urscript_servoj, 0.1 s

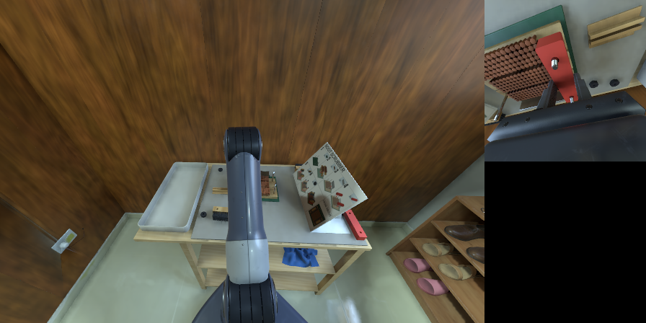R joints 43 51 75 -4 34 10, 485 -414 903, 22 -26 -94, 77 64 0, 35. Torso joints 527. Base. Camera 0 89 1566, 54 -58 -61, -73 -68 0
servoj([0.7586, 0.8842, 1.3156, -0.0696, 0.5966, 0.1660])
rq_move(173)
set_torso([0.527])
set_base([0.000, 0.000, 0.0000])

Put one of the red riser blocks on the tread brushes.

servoj([0.7583, 0.9241, 1.3214, -0.0750, 0.5493, 0.1722])
rq_move(255)
